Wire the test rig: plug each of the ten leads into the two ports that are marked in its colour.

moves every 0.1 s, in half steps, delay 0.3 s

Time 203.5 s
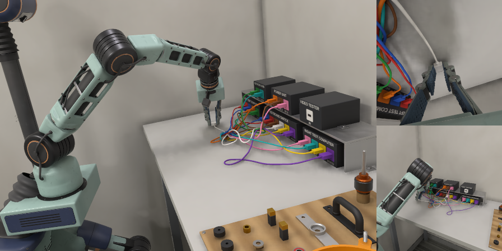C518 R515604568500588548400500500019e454520476

R498478498
R496454491
R492436473500508500500
R490428457502518500500
R489432441502526500500
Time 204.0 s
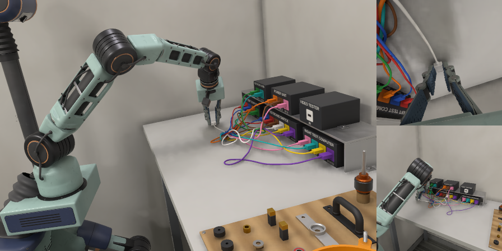C518 R514599567500588547400500500019e452518475

R493440432502532500500
R499456431504534499500
R505468429504534499500
R507476431502534498500
R507478433502536498500
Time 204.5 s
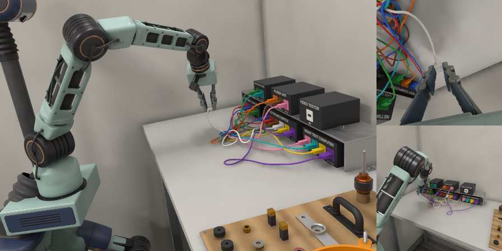C518 R512582552514587548403501526019e432504469

R508482435502536500500
R512486434502536500500e443478511
R514490435502536498500
R516492435502536498500
R520494436503536497500
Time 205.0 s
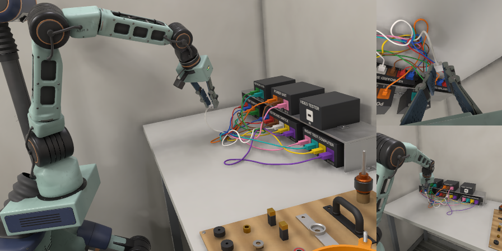C518 R514577533531585543417502556019e414496470

R522498435503536497500
R524500433502536498500
R524500433502536498500
R529500430502536498500
R535500429502536498500
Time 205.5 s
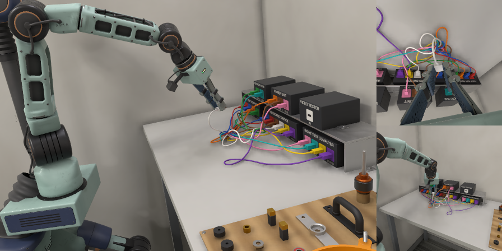C518 R519575517544583533438501579019e405493477

R547502426502536498500
R553504427503532497500
R558506430502522498500
R559506433500514498500
R549506446
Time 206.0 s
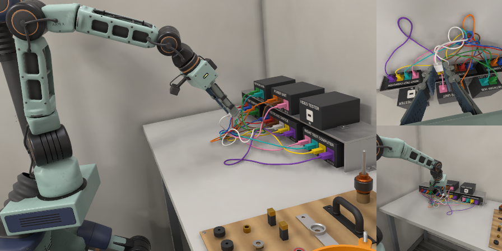C518 R530576496555582517470500595019e407494476

R534504461
R517500478500502498500
hold
hold
hold
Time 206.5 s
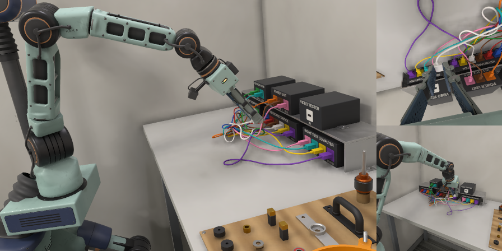C518 R541577483557581514477500597019e416498468

hold
R521500491
R542502484
R557504479
R558502477
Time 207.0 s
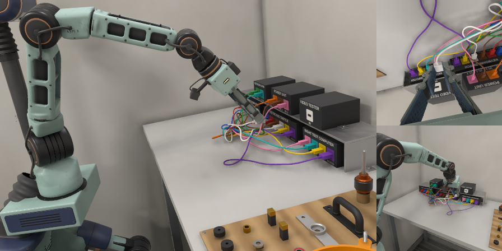C518 R542577482557581513477500597019e418498467

R558502483
R553502490
R540500497
R523500503
R511498502
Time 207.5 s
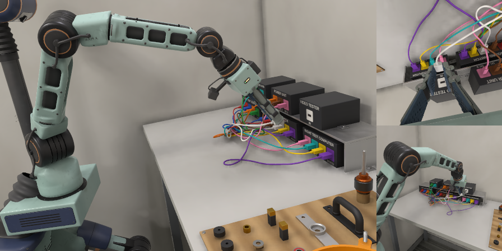C518 R556578477556581514477500597019e431506462

hold
hold
hold
R526498506
R548496512
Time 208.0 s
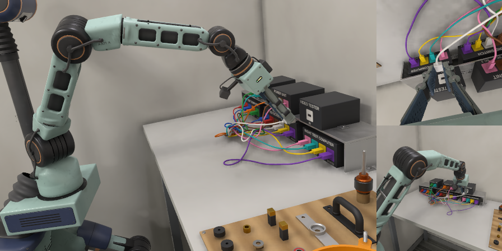C518 R560578477557581513477500597019e434508462

R548500512e545532498
R532500507e532524497
R526500504e523518503
R524498507e522516507
R526498506e524516507
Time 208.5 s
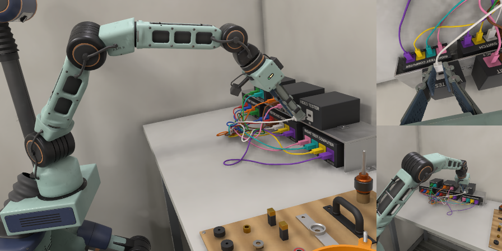C518 R570578480557581513477500597019e443514462

R532500507e524518507
R530500507e517512504
Re506506501
hold
hold
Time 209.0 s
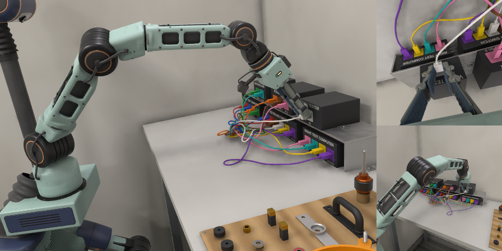C518 R573578480554583513477500597019e448518464

R511500502
R502500500503500493510
R500500500501500496506
hold
hold
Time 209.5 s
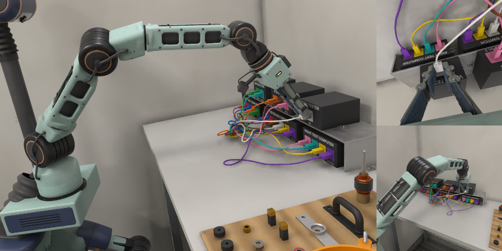C518 R573578480555582513477500597019e446517463

R498496498
R487480497
R474460496
R453444492
R432440491500498500540
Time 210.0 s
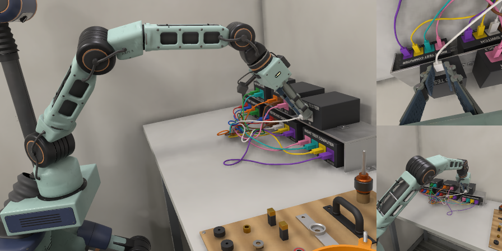C518 R571575480556582513477500597025e445515463

R414448493500498500540
R405458497500500500540
R402468500500500502540
R400470500500500502540
R403472499500500502540
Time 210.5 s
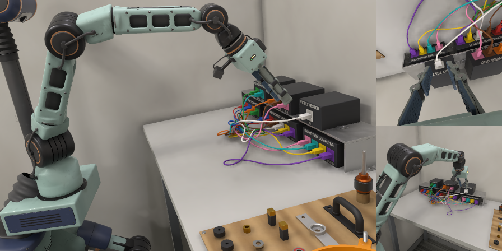C518 R553562479557581513477500597050e425502465

R410474500500500502540
R431480501500500502540
R453488502500498502531
R476494501
hold
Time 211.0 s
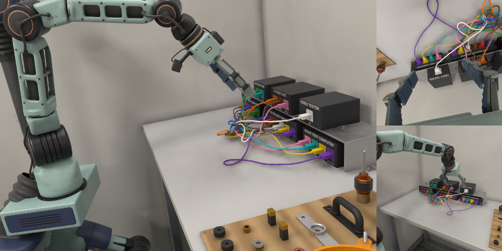C518 R528555479558581513477500597121e401492481

hold
hold
hold
hold
hold
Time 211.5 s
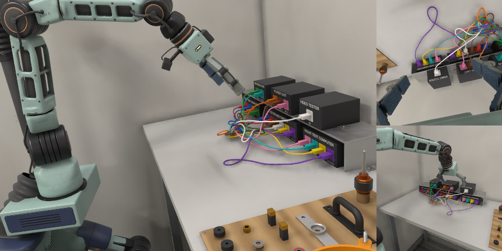C518 R525554479557581514476500597138e399492484

hold
hold
hold
hold
hold
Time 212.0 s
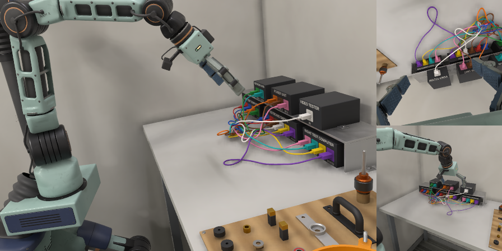C518 R525554479557581514476500597138e399492484

hold
hold
hold
hold
hold
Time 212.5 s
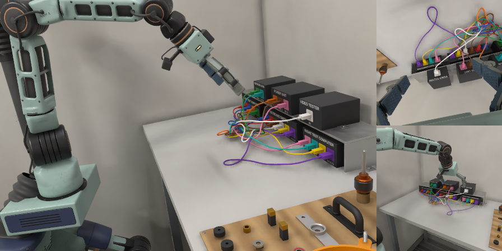C518 R525554479557581514476500597138e399492484

done
